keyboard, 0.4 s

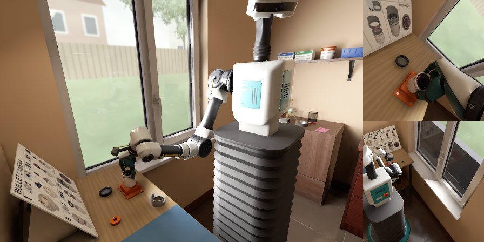R -260 438 681, -1 100 -1, -76 0 65, 32, tips 14 14 124, 15 77 125, 7 45 62, -10 42 56, -22 42 51. Base. Camera 520, -1 28 96, 100 5 0

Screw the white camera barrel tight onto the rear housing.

> f1 e4 x15 thumb 1 1 0
